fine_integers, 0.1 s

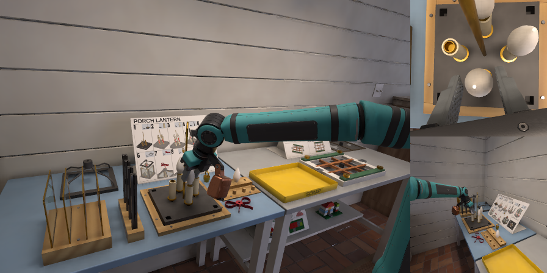R 657 236 152, 45 -3 -89, -4 -100 1, 41. Base. Camera 78 728 555, 69 -65 -31, -67 -74 7
65737,23601,15220,30365,-615,7217,4079,0,0,0

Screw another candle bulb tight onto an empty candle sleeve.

65732,23644,15192,30068,-2342,7220,2679,-15,-14,1
